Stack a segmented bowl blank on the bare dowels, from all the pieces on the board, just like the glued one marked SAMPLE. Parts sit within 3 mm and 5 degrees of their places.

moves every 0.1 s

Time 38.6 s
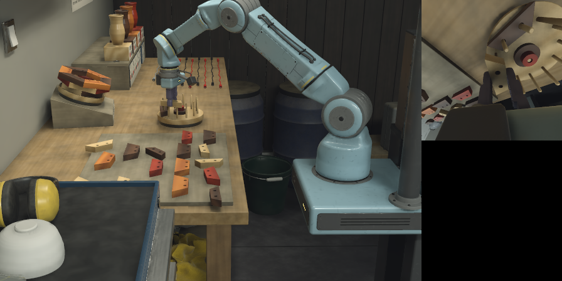C520 R469634699501600500538500592023e523551646

R500506500
R500506500
R500506500
R500505500
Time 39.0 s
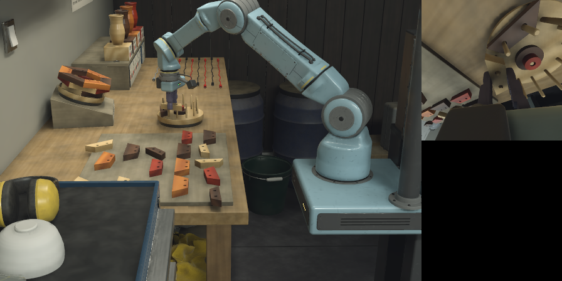C520 R469637699501600500538500592023e523552647

R500505500
R500505500
R500506500
R500506500
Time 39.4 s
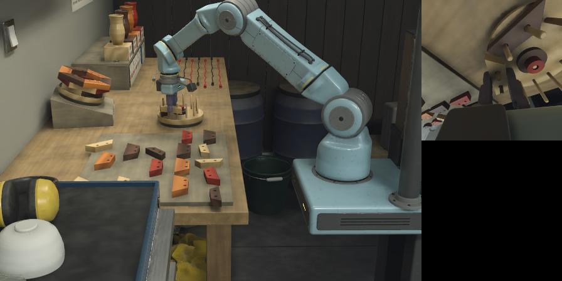C520 R469639699501600500538500592023e522553647

R500505500
R500505500
R500506500
R500506500
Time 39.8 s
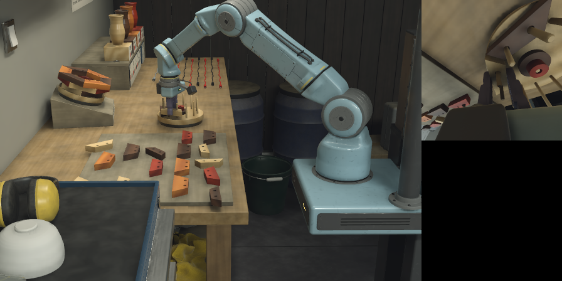C520 R469642699501600500538500592023e521554647

R500506500
R500506500
R500504500
hold
